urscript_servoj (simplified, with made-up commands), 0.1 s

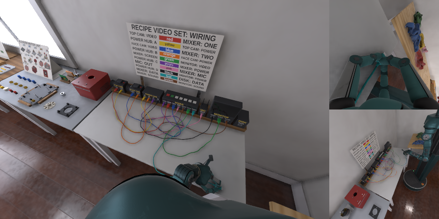R joints 50 -20 124 -26 -64 127, 122 -308 20, -57 -63 -53, -82 38 43, 6, tips 0 -16 151, -2 -1 144, -14 8 151. Torso joints 693. Base. Head -18 50. Camera 103 -23 734, 61 -20 -76, -30 -95 0
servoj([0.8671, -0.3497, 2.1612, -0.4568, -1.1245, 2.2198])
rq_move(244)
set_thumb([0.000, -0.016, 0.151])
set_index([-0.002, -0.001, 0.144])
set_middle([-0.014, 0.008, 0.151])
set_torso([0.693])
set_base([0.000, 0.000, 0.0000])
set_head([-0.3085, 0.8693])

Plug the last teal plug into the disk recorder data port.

servoj([0.8669, -0.3445, 2.2102, -0.4473, -1.1726, 2.1947])
rq_move(255)
set_thumb([0.000, -0.006, 0.147])
set_index([-0.001, -0.001, 0.145])
set_middle([-0.002, 0.001, 0.145])
set_base([0.000, 0.000, -0.0002])
